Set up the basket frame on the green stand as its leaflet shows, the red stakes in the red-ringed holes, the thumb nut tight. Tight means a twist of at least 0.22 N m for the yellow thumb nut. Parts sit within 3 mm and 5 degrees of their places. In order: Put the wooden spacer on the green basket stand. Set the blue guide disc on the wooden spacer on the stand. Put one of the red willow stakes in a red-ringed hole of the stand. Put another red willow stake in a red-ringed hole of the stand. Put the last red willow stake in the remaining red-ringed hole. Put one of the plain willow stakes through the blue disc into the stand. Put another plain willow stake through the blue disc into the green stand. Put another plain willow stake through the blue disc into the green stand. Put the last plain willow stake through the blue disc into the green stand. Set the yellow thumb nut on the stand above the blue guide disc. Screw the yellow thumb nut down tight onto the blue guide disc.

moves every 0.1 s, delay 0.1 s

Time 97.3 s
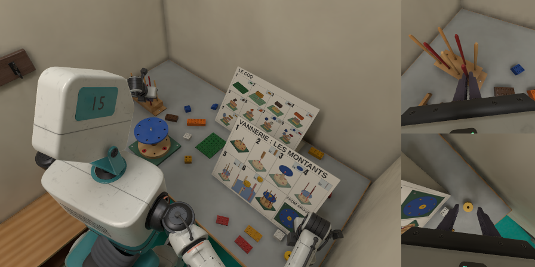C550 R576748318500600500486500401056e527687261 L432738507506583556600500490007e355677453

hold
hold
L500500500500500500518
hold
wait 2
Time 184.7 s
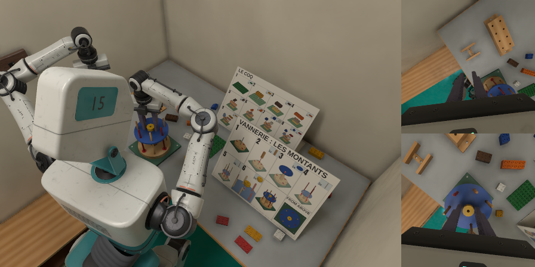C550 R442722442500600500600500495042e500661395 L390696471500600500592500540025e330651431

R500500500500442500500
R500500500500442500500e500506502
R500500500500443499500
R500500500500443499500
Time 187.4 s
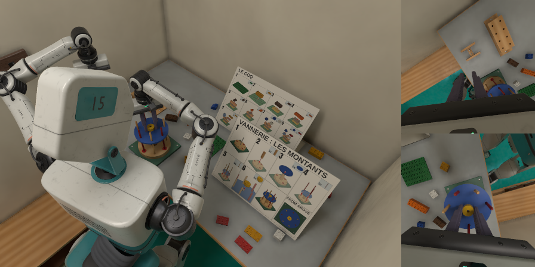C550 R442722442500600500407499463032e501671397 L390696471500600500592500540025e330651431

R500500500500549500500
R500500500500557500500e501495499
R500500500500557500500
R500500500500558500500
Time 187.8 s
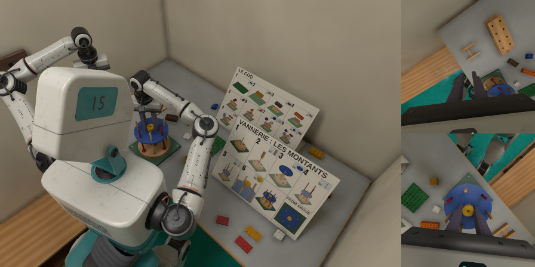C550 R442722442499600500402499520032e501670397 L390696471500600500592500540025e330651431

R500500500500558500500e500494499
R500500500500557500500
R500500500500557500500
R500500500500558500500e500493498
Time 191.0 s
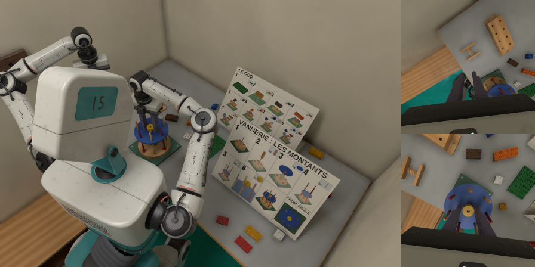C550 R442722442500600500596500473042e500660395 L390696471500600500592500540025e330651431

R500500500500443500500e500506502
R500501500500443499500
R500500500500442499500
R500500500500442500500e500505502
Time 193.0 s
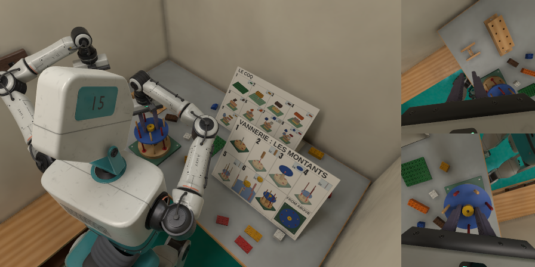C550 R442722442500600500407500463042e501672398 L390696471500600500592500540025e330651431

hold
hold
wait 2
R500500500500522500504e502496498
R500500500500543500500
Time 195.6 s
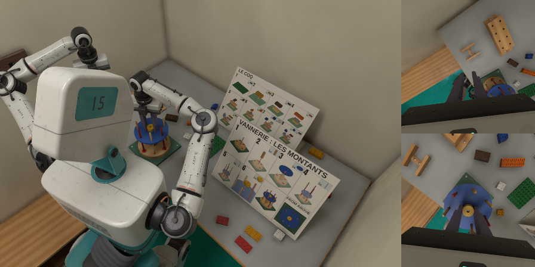C550 R442722442500600500596500471032e501661395 L390696471500600500592500540025e330651431

R500500500500544500500
R500500500500536500500
R500500500500533500500
R500500500499531500500
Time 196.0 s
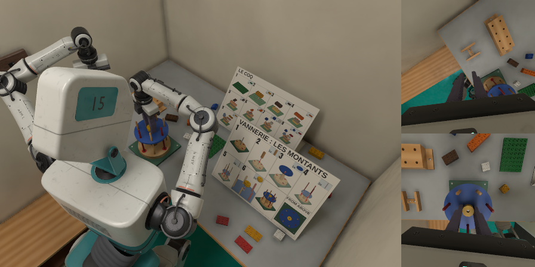C550 R442722442500600500563500423032e500658394 L390696471500600500592500540025e330651431

R500500500499520500500
R500500500500508500500
hold
hold
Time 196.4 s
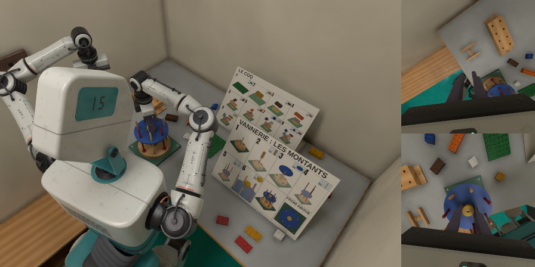C550 R442722442500600500534500406033e500657393 L390696471500600500592500540025e330651431

R500500500500502500517
hold
hold
hold
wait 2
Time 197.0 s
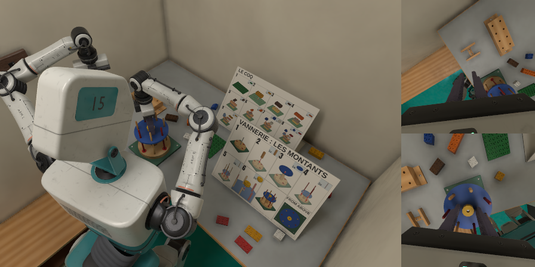C550 R442722442500600499533500406050e500657393 L390696471500600500592500540025e330651431

R500499500
R500492500e498493498
R500481500
R500466500
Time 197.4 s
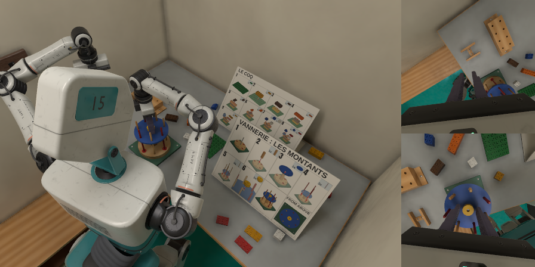C550 R442720442500600500532500405049e499656393 L390696471500600500592500540025e330651431

R502455499
R514456493
R528464485e521482484
R541475480e536485479
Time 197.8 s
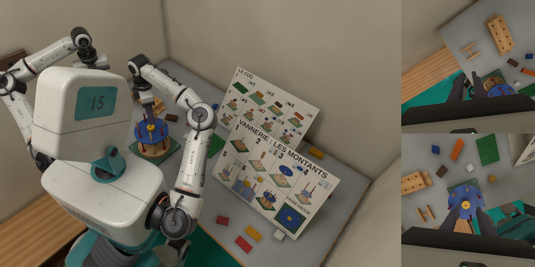C550 R445704441500600500532500405049e499649390 L389696471500600500592500540025e330651431

R546484477e542491477
R537490482
R523494488
R510498494
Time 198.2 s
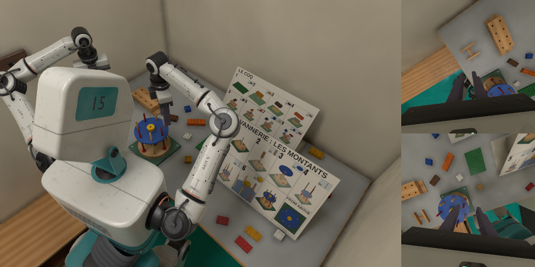C550 R462696432499600500532501405049e515645380 L390696471500600500592500540025e330651431

hold
R500500500
R500500501
hold
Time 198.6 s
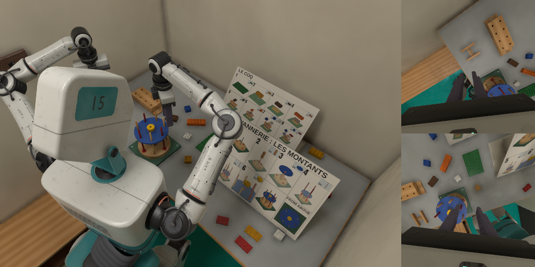C550 R465695431500600500532500405049e517645379 L390696471500600500592500540025e330651431

hold
hold
hold
hold
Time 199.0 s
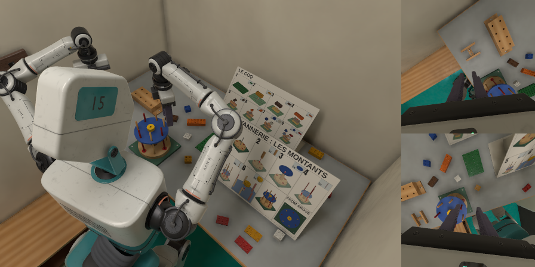C550 R465695431500600500532500405049e517645379 L390696471500600500592500540025e330651431

hold
hold
hold
hold
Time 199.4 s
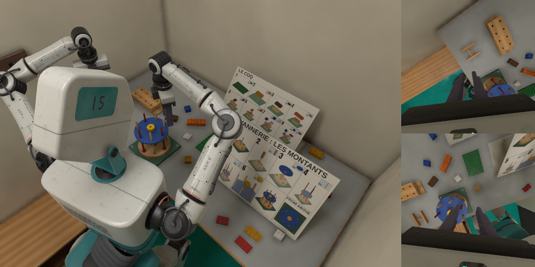C550 R465695431500600500532500405049e517645379 L390696471500600500592500540025e330651431

done
